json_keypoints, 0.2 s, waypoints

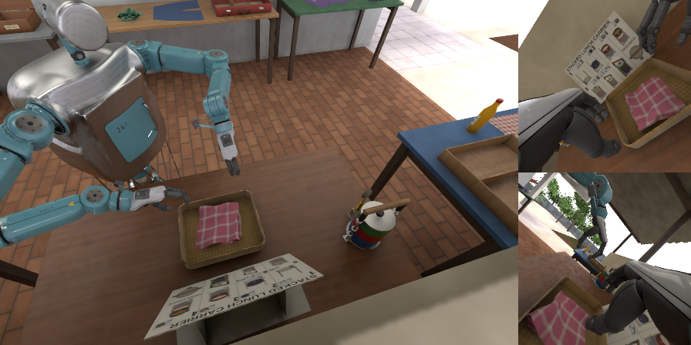R 436 -203 989, 45 28 -85, 72 45 53, 60, tips 15 9 124, 21 84 126, 4 85 125. L 547 -8 1013, 5 5 -100, -68 74 0, 45, tips 15 -17 124, 21 -77 125, 4 -77 125. Base. Camera 824 -481 1664, -21 58 -79, 94 35 1
{"right": {"points": [381.2, -236.1, 1090.3, 407.0, -220.7, 967.4, 464.3, -184.5, 1010.0], "thumb": [15.1, 9.5, 124.4], "index": [21.3, 84.5, 125.6], "middle": [3.8, 84.6, 124.9]}, "left": {"points": [540.4, -13.8, 1132.2, 524.5, 16.6, 1012.7, 568.6, -31.6, 1012.4], "thumb": [14.9, -16.6, 124.3], "index": [20.9, -77.0, 125.0], "middle": [4.2, -77.0, 125.4]}, "base": [0.0, 0.0, 0.000]}

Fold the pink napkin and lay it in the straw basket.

{"done": true}
